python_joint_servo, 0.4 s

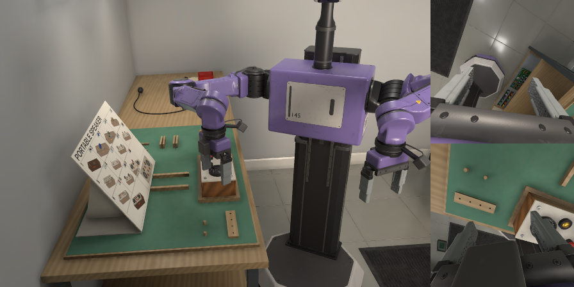R joints 92 44 99 96 -43 -125 125, 523 -183 154, -1 0 -100, -49 -87 0, 94. L joints 152 51 31 118 -35 -87 -64, 437 262 154, 0 0 -100, 74 -67 0, 94. Torso joints 691. Base. Camera 1363 276 732, -78 -43 -45, -46 89 -4
right.servo_j([1.613, 0.762, 1.727, 1.667, -0.750, -2.185, 2.189])
right.gripper.move(0.094)
left.servo_j([2.661, 0.899, 0.545, 2.055, -0.612, -1.518, -1.117])
left.gripper.move(0.094)
torso.move(0.691)
base.move(0.000, 0.000, 0.000)

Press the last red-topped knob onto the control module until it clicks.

finish()
